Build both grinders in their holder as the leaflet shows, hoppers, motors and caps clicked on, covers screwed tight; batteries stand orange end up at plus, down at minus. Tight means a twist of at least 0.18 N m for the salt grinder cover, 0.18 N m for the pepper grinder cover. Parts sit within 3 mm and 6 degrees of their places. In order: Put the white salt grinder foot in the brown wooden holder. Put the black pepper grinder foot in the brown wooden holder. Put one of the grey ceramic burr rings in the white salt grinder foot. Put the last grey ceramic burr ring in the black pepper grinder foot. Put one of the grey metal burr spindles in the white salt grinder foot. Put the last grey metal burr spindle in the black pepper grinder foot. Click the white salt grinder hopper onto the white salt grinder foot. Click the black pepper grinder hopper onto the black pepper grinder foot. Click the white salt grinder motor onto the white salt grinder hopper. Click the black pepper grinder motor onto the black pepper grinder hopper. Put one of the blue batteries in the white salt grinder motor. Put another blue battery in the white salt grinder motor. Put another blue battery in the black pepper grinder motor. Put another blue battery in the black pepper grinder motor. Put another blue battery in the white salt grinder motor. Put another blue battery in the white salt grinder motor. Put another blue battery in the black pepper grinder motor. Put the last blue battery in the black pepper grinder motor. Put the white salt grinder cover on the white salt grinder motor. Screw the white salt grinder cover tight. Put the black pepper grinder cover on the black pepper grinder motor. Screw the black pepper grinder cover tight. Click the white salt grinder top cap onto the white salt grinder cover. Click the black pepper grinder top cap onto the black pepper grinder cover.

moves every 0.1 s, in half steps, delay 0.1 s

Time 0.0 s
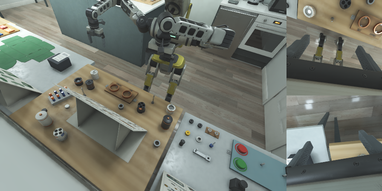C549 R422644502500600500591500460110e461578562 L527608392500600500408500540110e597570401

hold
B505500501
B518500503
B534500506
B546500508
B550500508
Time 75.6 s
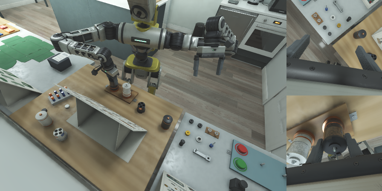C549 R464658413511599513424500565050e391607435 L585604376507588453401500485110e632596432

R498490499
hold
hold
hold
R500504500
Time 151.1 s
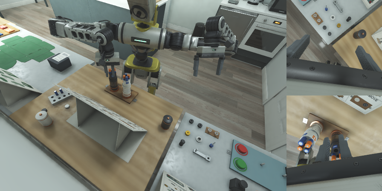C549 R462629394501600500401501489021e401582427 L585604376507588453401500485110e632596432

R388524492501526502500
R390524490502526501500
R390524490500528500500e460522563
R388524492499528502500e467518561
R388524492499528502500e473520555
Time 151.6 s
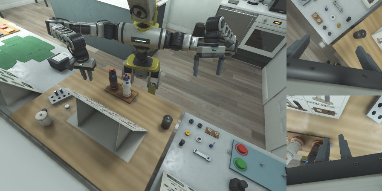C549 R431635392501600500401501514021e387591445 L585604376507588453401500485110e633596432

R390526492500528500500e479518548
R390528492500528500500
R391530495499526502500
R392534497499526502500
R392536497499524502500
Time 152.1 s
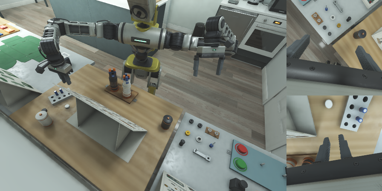C549 R401643390500600500408500539021e381596458 L585604376507588453401500485110e632596432

R396544500500522500500
R407554504500520500500
R433560507499516502500
R462556508499510502500
R484534506499506502500
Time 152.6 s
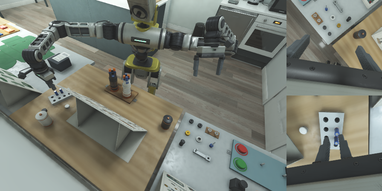C549 R378657391500600500417500555021e380601463 L585604376507588453401500485110e632596432

hold
hold
hold
hold
hold
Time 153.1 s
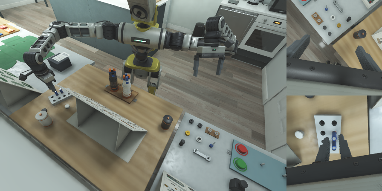C549 R377659392500600500418500557021e380602464 L585604376507588453401500485110e632596432

R502514499
R502530499
R502538501
R500538500e503504497
R500530500e503502497
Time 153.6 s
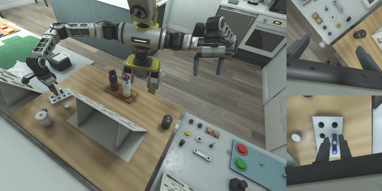C549 R377666391500600500418500557021e380603463 L585604376507588453401500485110e632596432

R500518500e501500498
R500508500
hold
hold
hold
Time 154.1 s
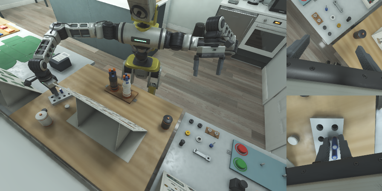C549 R377669391500600500418500557021e380603463 L585604376507588453401500485110e633596432

R500500500500500500486
hold
hold
hold
R501482498
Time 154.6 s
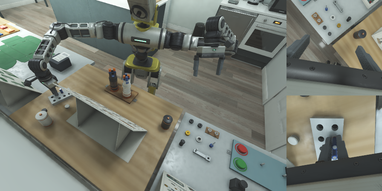C549 R377669391500600500418500557012e380603463 L585604376507588453401500485110e633596432

R504452495
R519424491500496500500
R542410485501492498500
R561408485499488498500
R576414491499480498500
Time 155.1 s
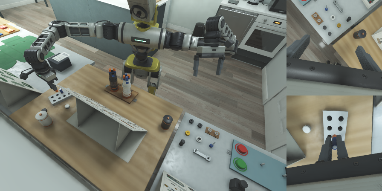C549 R383652389500600500415501553012e380600462 L585604376507588453401500485110e633596432

R585424500499474498500e506472487
R594434505499472496500
R600440509499470496500
R601446511499468496500
R604452514500468494500
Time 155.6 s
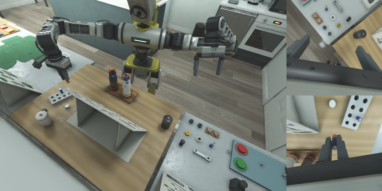C549 R408633390503600498405503530012e382594457 L585604376507588453401500485110e632596432

R608456517500466494500
R607460519500466494500e519472464
R608462522502468494500e522468461
R607464525502468494500e525470457
R608468530499468496500e530472455
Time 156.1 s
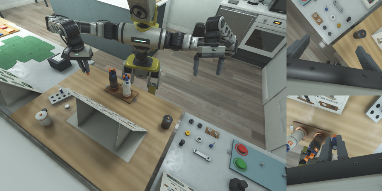C549 R437622395508600500400508500012e386588448 L585604376507588453401500485110e632596432

R606474538499472496500e531472459
R605482546502474494500e533474460
R584502546502478494500e526484468
R553528541501484496500
R523534528501492498500
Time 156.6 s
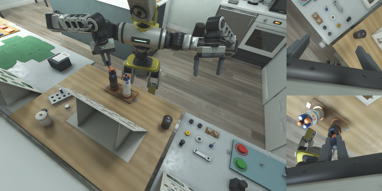C549 R463618406511599502404511475012e394581437 L585604376507588453401500485110e632596432

R507518511
hold
hold
hold
R500516500
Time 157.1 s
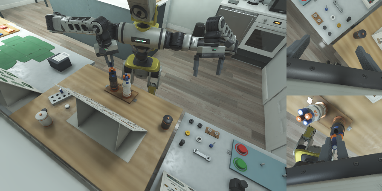C549 R464622408511599503404512473012e394582436 L585604376507588453401500485110e633596432

R500534500
R500538500502500499500
R501532498
R500522500
R500512500
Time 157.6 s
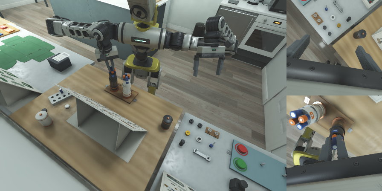C549 R465630408512599504404512473012e393586436 L585604376507588453401500485110e633596432

R498506499
R496504499499500502500
R498506499498500508500
R504510501495500515500
R506516502495500517500e520480481
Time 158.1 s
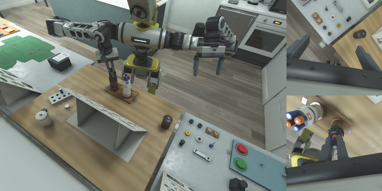C549 R464632408508600503404508473012e394586435 L585604376507588453401500485110e633596432

R506520502496498513500
R504518501
R500514500
R500508500
hold
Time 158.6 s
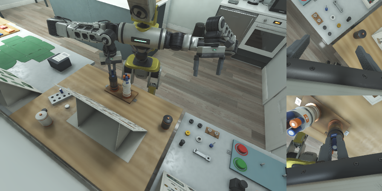C549 R465636408500600500404500473012e397584432 L585604376507588453401500485110e632596432

hold
hold
R500500500500502500515
R500500500500502500509
hold
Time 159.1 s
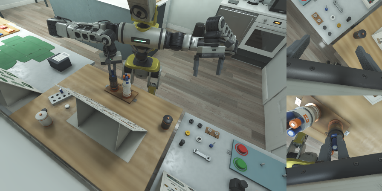C549 R465636408500600500404500473027e397584431 L585604376507588453401500485110e632596432

hold
R498496499
R492466498
R481440494500504500500
R443460481502512501500
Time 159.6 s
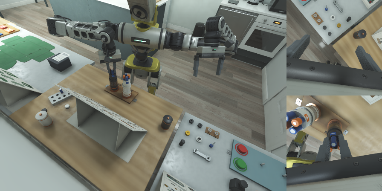C549 R464631408500600500404500474021e397583432 L585604376507588453401500485110e632596432

R405496470506520502500
R384522470508524502500e453532561
R383532474506526502500e458530563
R385538479506530502500e463534560
R384540482508532500500e471530554
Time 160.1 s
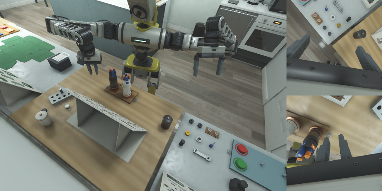C549 R438633401500600505400500494021e387588446 L585604376507588453401500485110e632596432

R383542486508532500500
R384542491508530500500
R385542495508530500500
R384544497506530500500
R387550500506528500500
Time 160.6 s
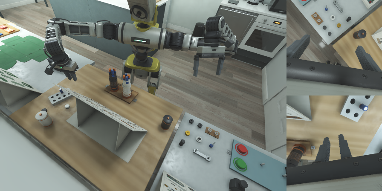C549 R406644398504599513403501523021e381596458 L585604376507588453401500485110e632596432

R394556504504524501500
R419560505504520501500
R446556505502514501500
R475536501
R494512500
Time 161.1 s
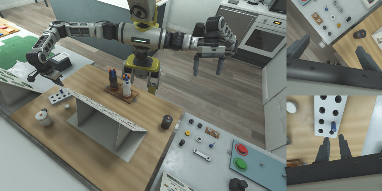C549 R384659400507598516409500541021e380601463 L585604376507588453401500485110e632596432

hold
hold
hold
hold
hold
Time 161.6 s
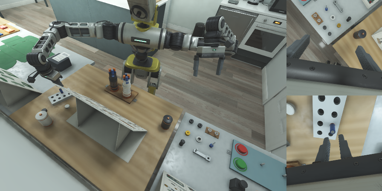C549 R384659400507599515409500541021e380602463 L585604376507588453401500485110e632596432

R501500498
hold
hold
hold
R502514501e501496496
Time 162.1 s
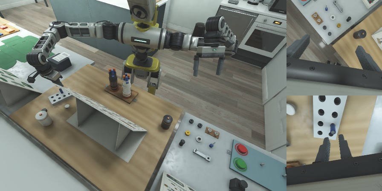C549 R384659400507599515409500541021e380602463 L585604376507588453401500485110e632596432

R502528499
R501536498
R500538500
R500530500
R500520500
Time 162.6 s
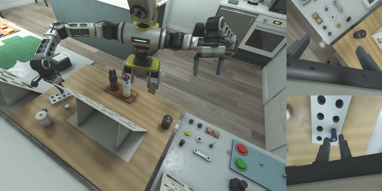C549 R385667399507599516409500541021e380603462 L585604376507588453401500485110e633596432

hold
hold
R500500500
hold
R500500500500502500486
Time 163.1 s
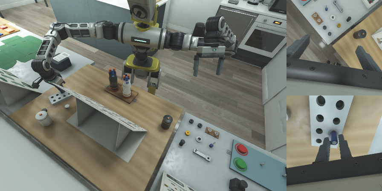C549 R385669399507599515409500541021e380603462 L585604376507588453401500485110e633596432

hold
hold
hold
R499494502
R503464503500498500500
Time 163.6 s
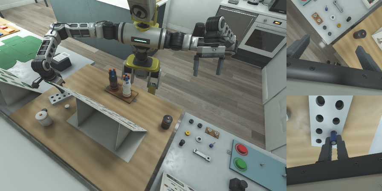C549 R385669399507599515409500542012e380603462 L585604376507588453401500485110e633596432

R515432506501494498500
R548422522501488498500
R579428536499480498500
R596434541499476496500
R603438539502472494500
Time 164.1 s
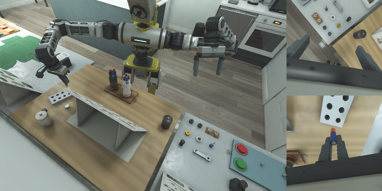C549 R397651405506599515405502531012e379601467 L585604376507588453401500485110e633596432

R606442536502470494500e502480492
R607442532500468494500e506472479
R610442529500468492500
R611444527502468492500
R611444520502468492500
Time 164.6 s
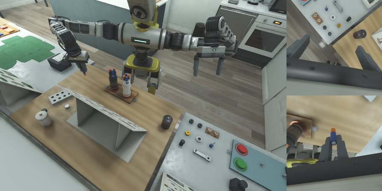C549 R425635414507598516400506503012e380595464 L585604376507588453401500485110e632596432

R614444517502470492500
R615444513502472494500
R612450510502476494500e548446422
R594470505502482494500
R570492502501488496500
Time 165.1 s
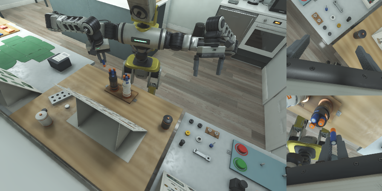C549 R455621417506598519403510477012e389584444 L585604376507588453401500485110e632596432

R539504501501492496500
R515502500
hold
hold
R501516498
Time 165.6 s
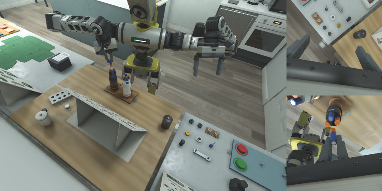C549 R462621418507598520405512473012e394581437 L585604376507588453401500485110e632596432

R501532498
R500538500
R502532501
R502522501
R500514500
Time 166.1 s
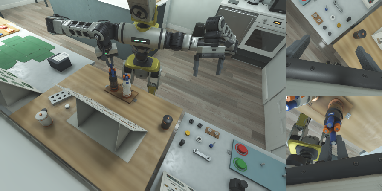C549 R462629418507598520405512473012e393584437 L585604376507588453401500485110e632596432

R498506499e499496504
R496504499499500502500
R498504499498500508500
R502510501496500513500
R506516502495500515500
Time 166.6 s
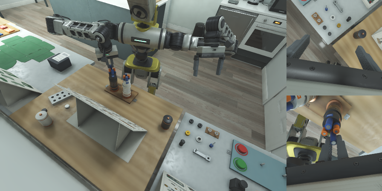C549 R462631418503598519404508473012e394584436 L585604376507588453401500485110e632596432

R506522502496500513500
R502520501498500508500
R500514500
R500508500
hold
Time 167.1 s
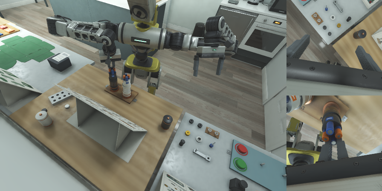C549 R462636418495598517404500473012e397583432 L585604376507588453401500485110e632596432

hold
R500500500500500500540
R500500500500500500540
R500500500500500500540
hold
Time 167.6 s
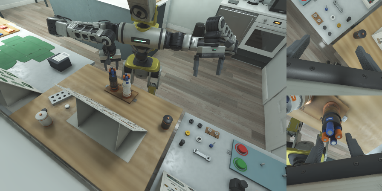C549 R462636418495598517404500473055e397583432 L585604376507588453401500485110e632596432

hold
hold
R500494500500502500500
R494466498500508500500
R481440492500518500500
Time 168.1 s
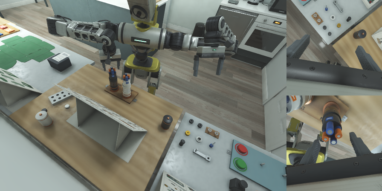C549 R462634418496598517403500474070e397583432 L585604376507588453401500485110e632596432

R446452478502540501500e472490546
R413480464504564501500e456510564
R403502455504576499500e457524562
R410512452504580499500e466526551
R421514451504580499500e476522539
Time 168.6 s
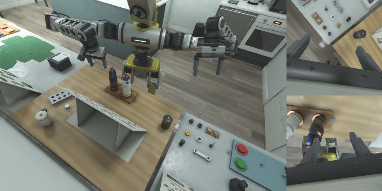C549 R444627409506598519403501524070e389584445 L585604376507588453401500485110e632596432

R425516451504580499500e483520530
R430516448504578499500e487516523
R434516447502578499500e490514518
R439516446501580498500e492514514
R439516444501580496500e495508509
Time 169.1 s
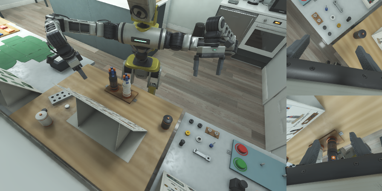C549 R425631396521597513446500584070e384589453 L585604376507588453401500485110e632596432

R440514443501578496500
R442514441501578498500
R443516439499578498500
R442516437499580498500
R441518432499580496500
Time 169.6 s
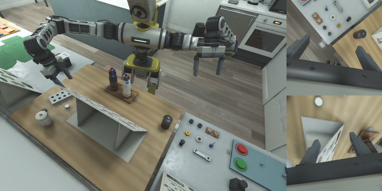C549 R408635380528596495518500598070e383591454 L585604376507588453401500485110e632596432

R441518430497578497500e507496483
R441520426497578497500
R440520422496580499500
R438530415496580499500
R439536411494576498500
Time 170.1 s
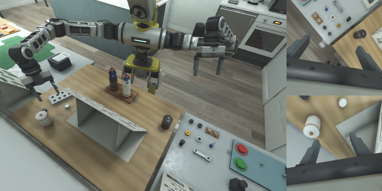C549 R392641360519595475581499559070e386592447 L585604376507588452401500485110e632596432

R452544423496564501500
R468546445496548501500
R484530470498526501500e516506475
hold
hold
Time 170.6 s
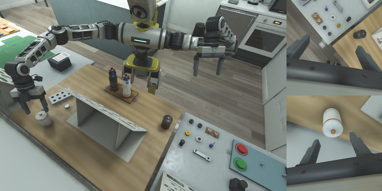C549 R382650345506594467598500518070e392595434 L585604376507588453401500485110e632596432

hold
R500520500
R500540500
R500552500
R500550500
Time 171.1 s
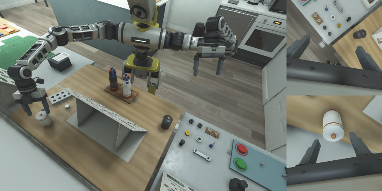C549 R382656345506594467598500519070e392597434 L585604376507588453401500485110e632596432

R500540500
R502528501
R502514501
hold
hold
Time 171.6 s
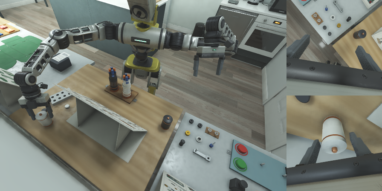C549 R382664345506594467598500519070e392601434 L585604376507588453401500485110e632596432

R500500500500500500473
hold
hold
hold
R499494502500498500500
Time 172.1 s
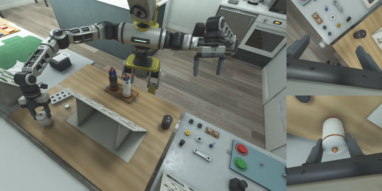C549 R382664345506594467598500519051e392601434 L585604376507588453401500485110e632596432

R503468509500492500500
R512438524500482500500e484468526
R526426552500466500500e471464556
R541432579501452498500e463470577
R554440591501442498500
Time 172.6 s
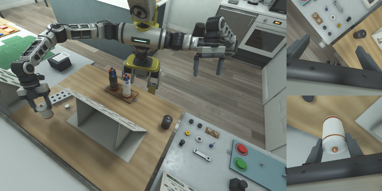C549 R386651353512594468593501537051e388596440 L585604376507588453401500485110e632596432

R564446594502436499500
R571450590502430501500
R576450587500426500500
R581452585502424499500
R585456579502422499500e498490514
